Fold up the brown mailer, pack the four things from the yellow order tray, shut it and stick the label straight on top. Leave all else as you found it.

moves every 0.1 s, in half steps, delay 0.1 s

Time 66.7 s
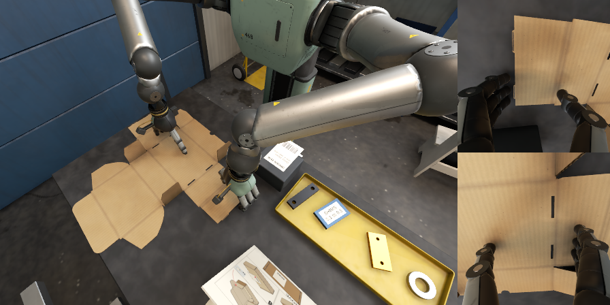C555 R439654373499600500430500571126t500424645i523574647m500573646r477574646e420549436 L499652319490599510431486571078t500549645i523453647m500453647r477452647e574549313

Rr500495503
L499504504
Rt500503502 L493508510i500499500m500499500
Ri500496501 L488510516
Rr500495502 L484510518r500503500
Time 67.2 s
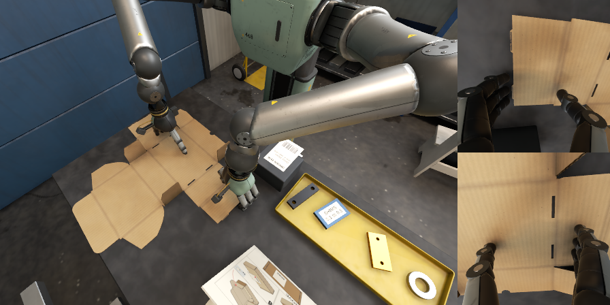C555 R439654373499600500430500571126t500425645i523574647m500574647r477574647e420549436 L499653320491599509431487571080t500549645i523451647m500451646r477451646e573549314

L483510519m500502500
Rr500495501 L483510519i500502500m500505501r500504501
L483508519i500505500m500508501r500506501
L485508516i500508501m500512501r500509501
Rt500502501i500495502m500496502 Li500510501m500515501r500512501
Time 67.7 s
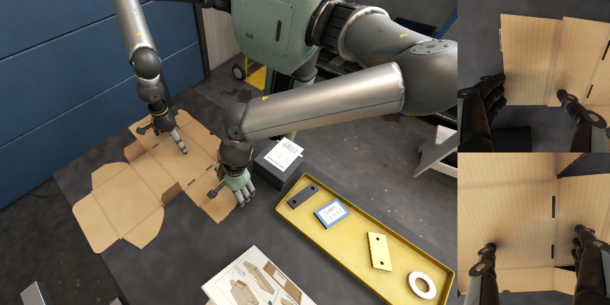C555 R439654373500600500430500571126t500425646i523574646m500574646r477574646e420549437 L496653322492599508431489571087t500548645i523446646m500443646r477445646e569549314

Rt500502500r500494502 L494506511i500509501m500514501r500512501
L493504510i500510501m500515501r500513501
Rt500501500 L493500510i500510501m500516501r500514501
L492496511i500510501m500517501r500515501
L489490514i500510501m500518501r500515501
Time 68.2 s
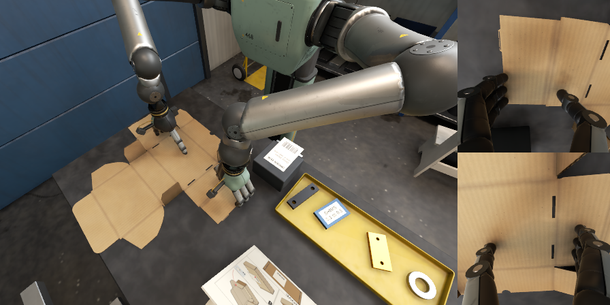C555 R439654373499600500430500571126t500425645i523575646m500575647r477574646e420549437 L496652322492599508431489571084t500549645i523450646m500447646r477449646e569549314

Rm500495501 L488482516i500510500m500518500
L486474515i500511500m500519500r500515500
Ri500494502 L484470515i500512500m500520499
Rt500501500m500495502 L482468517m500521499r500515499
L481474518m500522499r500515499
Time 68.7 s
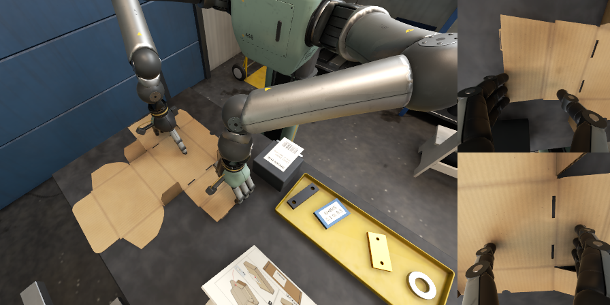C555 R439654373499600500430500571126t500425645i523574646m500574646r477574646e420549437 L496647323492599508431488571083t500549645i523451647m500448647r477451647e570547314

L482486517i500512499m500522499r500515499
Rt500501501 Lm500523499r500515499
hold
Lm500523499
Rm500494502 L484498515m500524499r500515499
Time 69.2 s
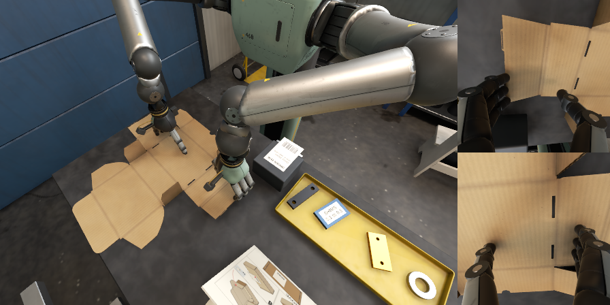C555 R439654373499600500430500571126t500425645i523574646m500574646r477574646e420549437 L495644323492599508430489571082t500549645i523452647m500450646r477452647e570545315

Rr500493503 L479484521e498492503
Ri500494503 L474476528m500525498e494486505
L470476530i500504500m500525499
Rm500495503 L481484518506500505500i500494500m500526498r500515498
L518496483i500492501m500529499r500496500
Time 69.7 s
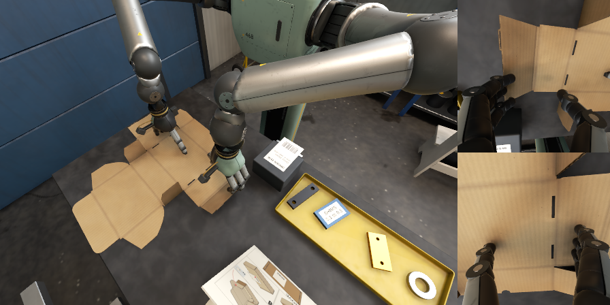C555 R439654373499600500430500571126t500424645i523574647m500574646r477574647e420549437 L492638327492599508431489571084t500549645i523461646m500447646r477464646e568541317

Rt500502501i500494502 L545514457i500493500m500529498r500488501
L549534452r500488501
L534548465m500497501
Ri500495501m500496501 L510556490m500482502
Rr500495502 L492550507m500480502
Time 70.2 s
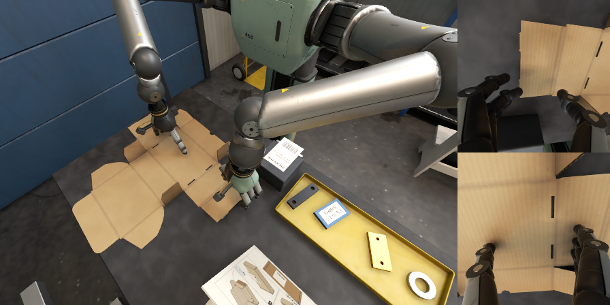C555 R439654373499600500430499571126t500424645i523573647m500573647r477573647e420549437 L501646318490599510431486571060t500549645i523453646m500471646r477454647e577546314

L492534511m500486500
Ri500496502m500496501 L494516508
Rt500503502
Rr500495501 L499504502m500498500
hold
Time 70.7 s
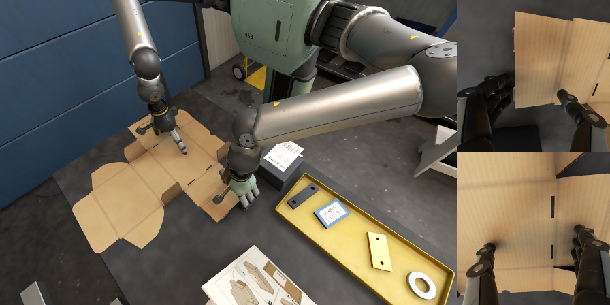C555 R439654373499600500430499571126t500424645i523574647m500573647r477574647e420549436 L500652319490599510431486571078t500549645i523452646m500453646r477452646e575550313

hold
Ri500496501 L492504507
Rm500497501r500496502 L485504516
L475502526
Rt500502500 L470496530e472494504
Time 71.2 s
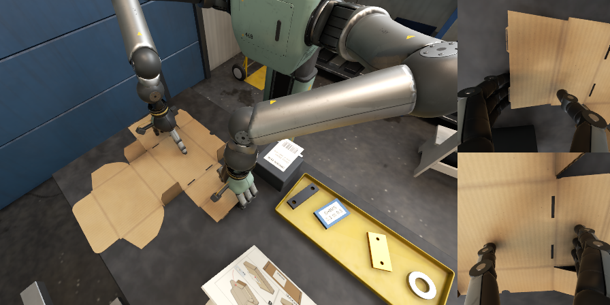C555 R439654373499600499430500571126t500425646i523574646m500574646r477574646e420549437 L498653321491599510431487571080t500549645i523452646m500451646r477452646e573550313

L476470525504500505500e490480507
L484440518507500508500m500503501e516478505
L481424521510500510500m500505501e524478505
Ri500495502m500496502 L476420525513500512500m500505501
L470418530516500515500r500502500
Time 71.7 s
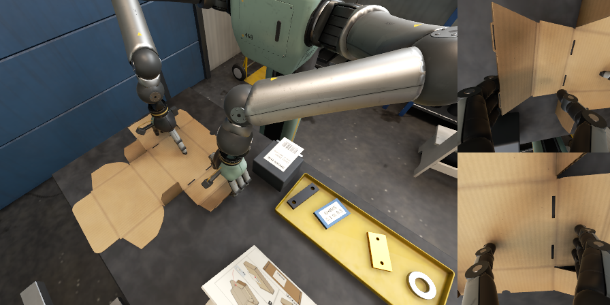C555 R439654373499600500430500571126t500425645i523574646m500574646r477574646e420549437 L492640327485598515432479570080t500549645i523452646m500451647r477452647e573545315

L466422535518500516500m500504500r500501500
L457426543517500518500
L450438550514500515500
Rm500495502r500494502 L442452556m500502500
L437464563503500502500e442478511
